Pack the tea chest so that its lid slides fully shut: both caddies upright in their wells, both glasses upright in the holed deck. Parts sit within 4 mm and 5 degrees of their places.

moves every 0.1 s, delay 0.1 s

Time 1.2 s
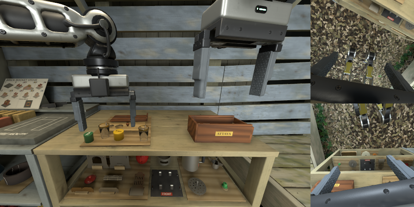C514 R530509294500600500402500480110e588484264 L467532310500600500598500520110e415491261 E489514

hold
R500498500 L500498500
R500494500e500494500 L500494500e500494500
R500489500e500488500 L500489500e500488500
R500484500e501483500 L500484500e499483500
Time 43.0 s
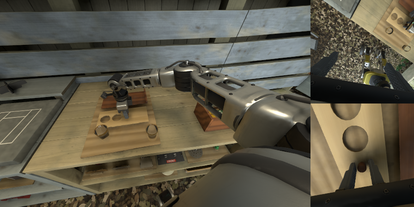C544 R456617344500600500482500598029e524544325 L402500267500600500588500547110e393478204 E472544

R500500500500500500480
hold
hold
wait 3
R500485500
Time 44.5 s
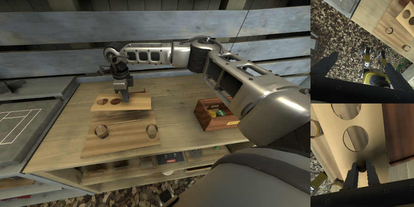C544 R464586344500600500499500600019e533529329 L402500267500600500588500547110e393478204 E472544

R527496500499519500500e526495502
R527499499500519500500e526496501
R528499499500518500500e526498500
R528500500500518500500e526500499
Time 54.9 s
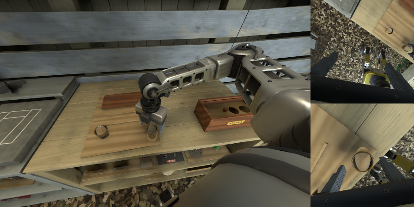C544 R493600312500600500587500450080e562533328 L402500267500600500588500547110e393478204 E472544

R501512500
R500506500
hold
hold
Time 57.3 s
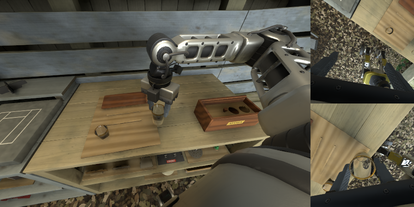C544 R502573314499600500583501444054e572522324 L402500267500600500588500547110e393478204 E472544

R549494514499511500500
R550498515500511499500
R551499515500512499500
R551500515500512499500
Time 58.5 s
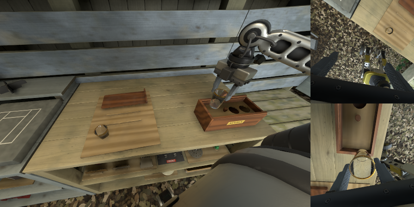C544 R568570334499600499543500410054e614532282 L402499267500600500588500547110e393478204 E472544

R550500515500512499500
R550501515500511499500
R550504515500511499500e502503492
R546512514500511500500e501503496
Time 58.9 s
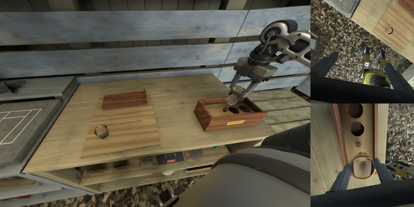C544 R590571340499600500527500404054e616533276 L402500267500600500588500547110e393478204 E472544

R541522513500510500500e501501496
R529529509501507499500e501500496
R515532505e501500496
R505528503e500501499
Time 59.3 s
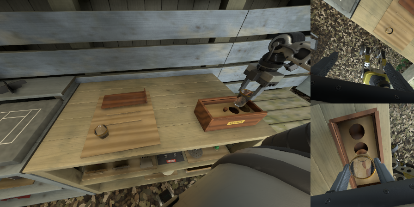C544 R605581344499600500515500401054e617534274 L402499267500600500588500547110e393478204 E472544

R501520501500501500500
R500510501
R500503500500500500500
R499500500
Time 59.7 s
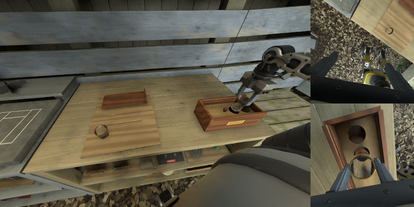C544 R606589345500600500514500401054e617534273 L402500267500600500588500547110e393478204 E472544

hold
hold
R500504501
R500509501
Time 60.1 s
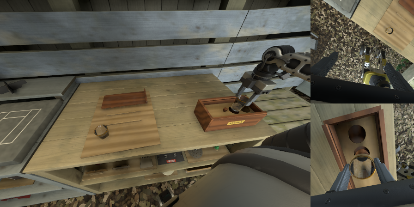C544 R606589345500600500514500401054e617534273 L402500267500600500588500547110e393478204 E472544

R499513501
R500513500
R500513500
R500514500
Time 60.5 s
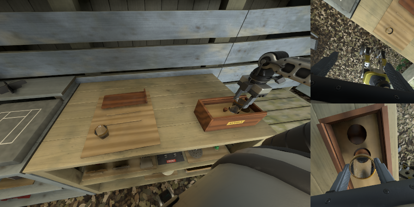C544 R606594345500600500514500401054e617534274 L402500267500600500588500547110e393478204 E472544

R500514500
R500513500
R500513500
R500513500
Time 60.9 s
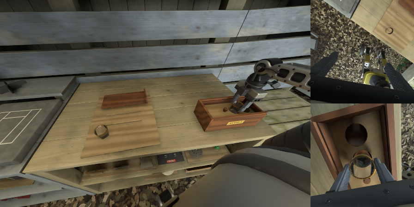C544 R606600345500600500514500401054e616533275 L402500267500600500588500547110e393478204 E472544

R500512500
R500510500
R500506500
hold
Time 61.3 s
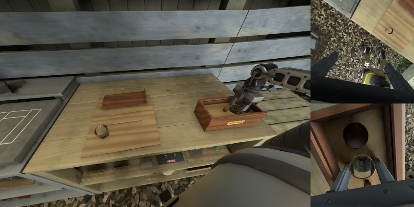C544 R606605345500600500514500401054e616533276 L402500267500600500588500547110e393478204 E472544

hold
R500500500500499499516
hold
R500500500500500500500
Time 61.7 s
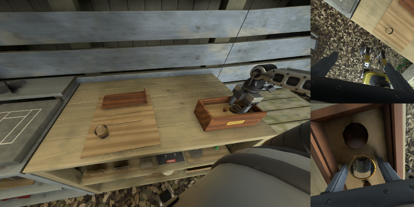C544 R606605345500600500515500401070e616533276 L402500267500600500588500547110e393478204 E472544

hold
R500500500
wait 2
R499483500e501504495
R496466499e502503493
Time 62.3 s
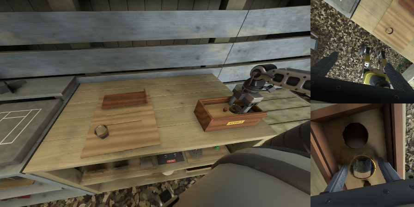C544 R606605345500600500515500401070e616533276 L402500267500600500588500547110e393478204 E472544

R487458497500498500500e501502496
R476460495499496500500
R464469493500494500500
R455480491500493500510
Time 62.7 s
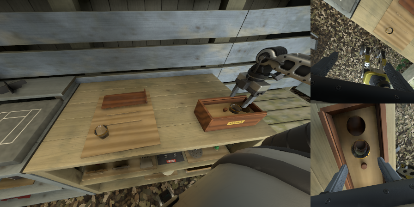C544 R598588344500600500519500402070e617534274 L402500267500600500588500547110e393478204 E472544

R450489490499493500500
R448495490499492500500
R448499490500492500500
R449500489500492501500
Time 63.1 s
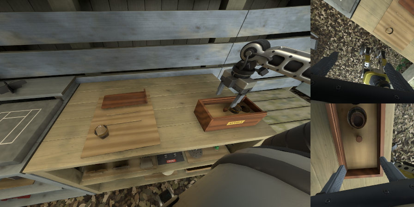C544 R577583339501600500530500405080e616533278 L402500267500600500588500547110e393478204 E472544

R449500489500492501500
R448500490500492500500
R448500490499492500500
R448500490499492501500
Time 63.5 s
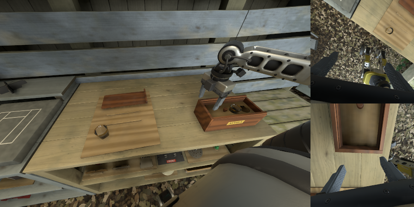C544 R554583335501600500541500409080e611531288 L402500267500600500588500547110e393478204 E472544

R448500490500493501500
R449500490500493501500e472492536 Le500500501
R449500490500492500500
R449499490500492500500
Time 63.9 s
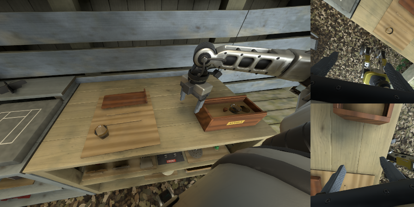C544 R532583331500600500551500414080e601528304 L402500267500600500588500547110e393478204 E472544

R448500489500492501500
R448500490500492501500
R448500490500492501500
R448500490500492500500e452492524
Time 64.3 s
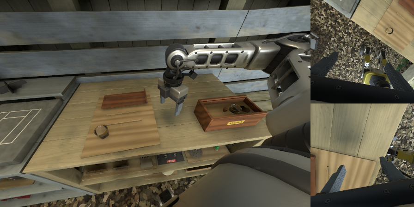C544 R509583326500600500561500421080e584525319 L402500267500600500588500547110e393478204 E472544

R449500490500492500500
R449500490500492501500
R449500489500492501500
R449500489500492500500
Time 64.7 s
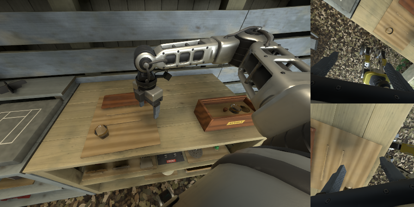C544 R487583322500600500570500429080e561523328 L402499267500600500588500547110e393478204 E472544

R448500490500492500500
R448500490500492501500
R449500490500492501500
R449501490500492501500
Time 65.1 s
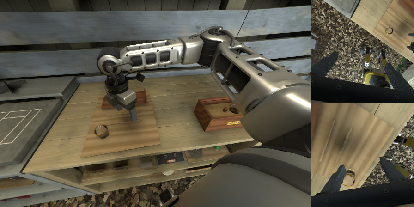C544 R465583317501600499578499438080e538523329 L402499267500600500588500547110e393478204 E472544

R449504490500493501500
R451508491501493501500
R458514492501494500500
R467520494500495500500
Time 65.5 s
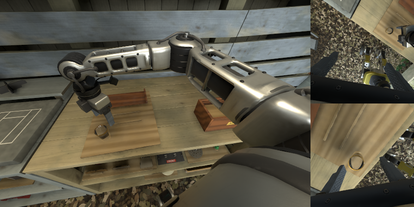C544 R443586312500600500585499447080e516525324 L402499267500600500588500547110e393478204 E472544

R480521497500497501500
R491519500
R498512501
hold
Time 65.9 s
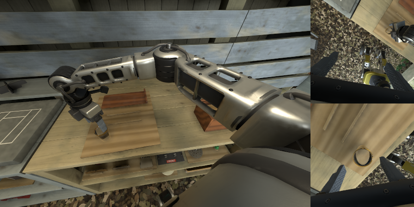C544 R435594311500600499586499450080e507530319 L402499267500600500588500547110e393478204 E472544

R500500501500499500500
hold
hold
R501508500
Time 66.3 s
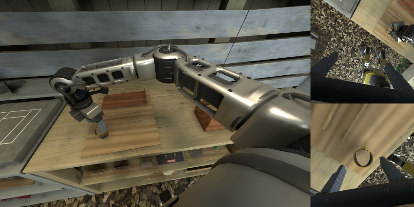C544 R435595311500600499587499450080e506531319 L402499267500600500588500547110e393478204 E472544

R502517499
R502521499501501500500
R501520500
R501516500
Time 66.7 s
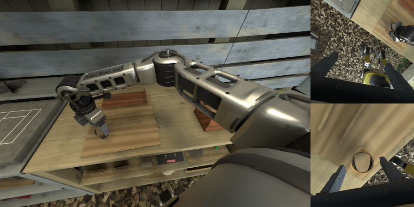C544 R436601311500600500586500450080e507534319 L402499267500600500588500547110e393478204 E472544

R501512500
R500507500
hold
hold
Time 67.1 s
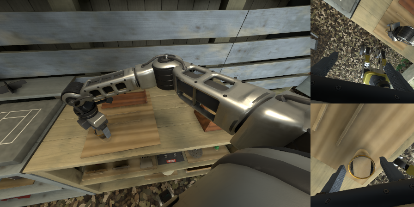C544 R436606311500600500586500450080e506537319 L402499267500600500588500547110e393478204 E472544

R500499500500500500483
hold
hold
hold
R500500501500500500486
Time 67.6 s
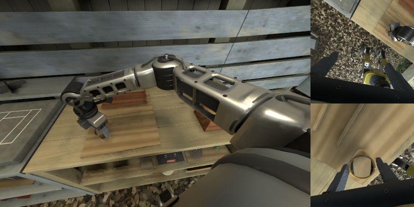C544 R436606311500600500586500450063e506537319 L402499267500600500588500547110e393478204 E472544

hold
hold
hold
R500500500500500501494
hold
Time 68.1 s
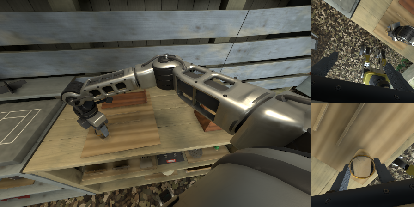C544 R436606311500600500586500450054e506537319 L402499267500600500588500547110e393478204 E472544

R500500500500500500500
hold
hold
R500486500
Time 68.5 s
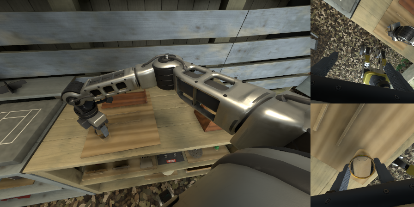C544 R436606311500600500586500450054e507537319 L402500267500600500588500547110e393478204 E472544

R500470500
R500456500
R501450499
R507448501500501500500
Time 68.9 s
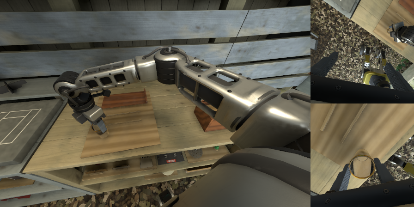C544 R436594311500600500586500450054e508531320 L402499267500600500588500547110e393478204 E472544

R516452503500502500500e516471506
R529463506500504500500
R541474508499506499500
R549486510499507499500
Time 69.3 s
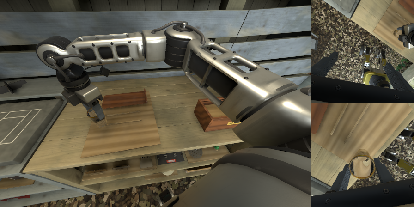C544 R443574312499600501585501447054e515519323 L402500267500600500588500547110e393478204 E472544

R552494511500507500500
R553499511500507500500
R553500510499507499500
R553501510499508499500
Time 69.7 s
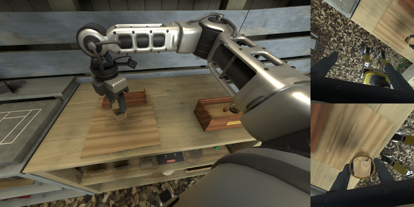C544 R465570317499600501579501438054e537517328 L402500267500600500588500547110e393478204 E472544

R553501510500508499500
R553501511500507499500
R553501511500507500500
R553500511500507500500
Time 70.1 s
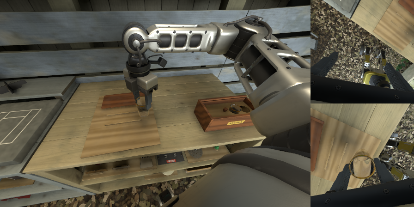C544 R488570321500600500572500430054e560519327 L402500267500600500588500547110e393478204 E472544

R553500510500507499500
R552500510499508499500
R552500510500508500500
R553500510500507500500
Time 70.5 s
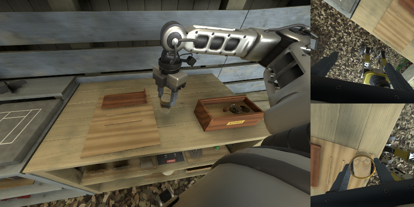C544 R511570325500600500563500423054e582522319 L402500267500600500588500547110e393478204 E472544

R553500510500507499500
R552500510499507499500
R552500511500507499500
R552500511500508499500
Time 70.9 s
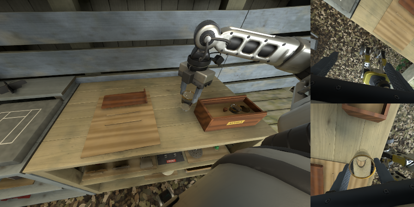C544 R533570330499600500555500416054e600527305 L402500267500600500588500547110e393478204 E472544

R552500510500508500500
R552500510500507500500
R553500510500507499500e515509469
R552500510500507499500e511510473
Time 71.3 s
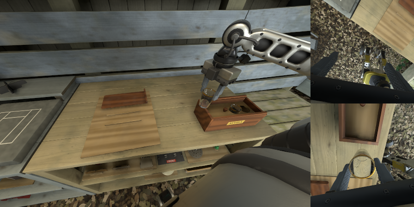C544 R556570334499600500545500411054e611530289 L402500267500600500588500547110e393478204 E472544

R552500510500507500500e509509477
R552500511500508500500e507507480
R552500510500508499500
R552500510500507499500
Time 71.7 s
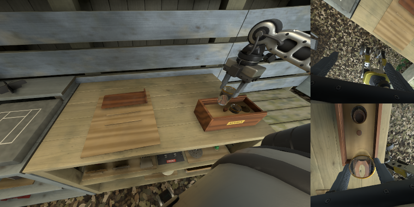C544 R579571339499600499535500406054e615534279 L402499267500600500588500547110e393478204 E472544

R552500511500507499500
R552501511500507500500
R551504511501507500500
R548512510501507499500e500501499
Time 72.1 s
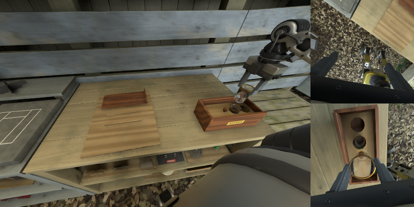C544 R602571343499600499524499403054e616534275 L402500267500600500588500547110e393478204 E472544

R543521509500506499500e499502502
R530529507500504499500e499503503
R516532505501503499500e500502501
R506528503e501499499
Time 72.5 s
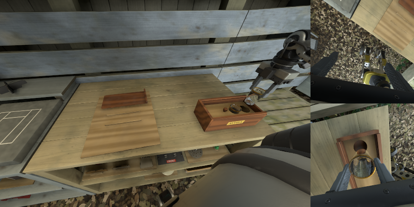C544 R620580346499600499516499401054e616535276 L402500267500600500588500547110e393478204 E472544

R502520501e500500499
R500510500
hold
hold
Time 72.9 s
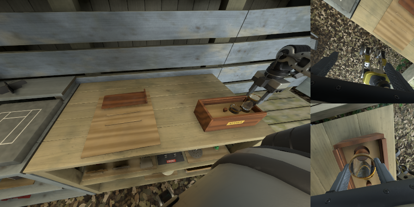C544 R621589347500600500515500401054e616535275 L402500267500600500588500547110e393478204 E472544

hold
R500504501499500500500
R500510502
R499513502
